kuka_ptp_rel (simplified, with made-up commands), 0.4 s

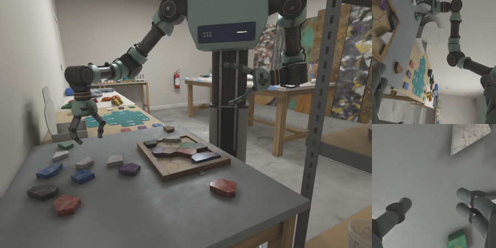R joints -1 45 90 46 -89 29, 409 -485 68, -1 1 -100, 87 -49 -1, 62, tips 0 -40 146, 12 39 146, -12 39 147. L joints -41 11 134 89 -83 92, 202 28 252, 0 -99 -15, -4 -15 99, 126, tips 0 75 145, 12 -74 147, -12 -74 147. Torso joints 859. Base. Camera 1050 97 328, -92 -27 -27, -28 96 -3

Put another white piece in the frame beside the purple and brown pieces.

R: PTP_REL {A1 15.27, A2 -2.28, A3 -23.62, A4 -3.84, A5 2.73, A6 -4.31}
R: GRIP(62.5)
L: PTP_REL {A1 -0.06, A2 0.00, A3 0.04, A4 0.00, A5 0.01, A6 -0.03}
